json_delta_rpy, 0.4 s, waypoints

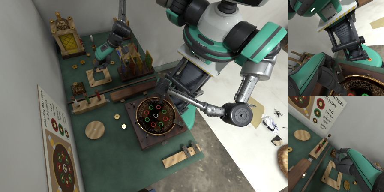R 499 -295 191, -1 -1 -100, 93 -37 0, 0, tips 33 78 95, 28 110 121, 5 40 64, -10 37 58, -22 37 54. L 333 -2 98, 1 2 -100, 91 41 2, 67, tips 15 11 123, 15 -100 126, 6 -44 74, -10 -40 66, -21 -39 59. Base. Camera 755 188 805, -40 -31 -86, -71 70 8

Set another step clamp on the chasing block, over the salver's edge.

{"right": {"thumb": {"thumb_x": -0.1, "thumb_y": -0.5, "thumb_z": 0.6}, "index": {"index_x": 0.4, "index_y": 0.0, "index_z": 0.0}, "middle": {"middle_x": 0.0, "middle_y": -0.3, "middle_z": -0.4}, "ring": {"ring_x": -0.1, "ring_y": 0.0, "ring_z": -0.1}, "little": {"little_x": 0.2, "little_y": 0.3, "little_z": 0.4}}, "left": {"position": {"x": 25.6, "y": 53.5, "z": 33.4}, "rotation": {"roll": -0.3, "pitch": 0.1, "yaw": 8.1}, "thumb": {"thumb_x": 0.0, "thumb_y": 0.2, "thumb_z": 0.2}, "index": {"index_x": 0.0, "index_y": -3.7, "index_z": -1.0}, "middle": {"middle_x": 0.0, "middle_y": -0.1, "middle_z": -0.4}, "ring": {"ring_x": 0.0, "ring_y": 0.2, "ring_z": -0.1}, "little": {"little_x": 0.0, "little_y": 0.5, "little_z": 0.4}}, "base": {"forward": 0.0, "left": 0.2, "turn_left": 0.0}}
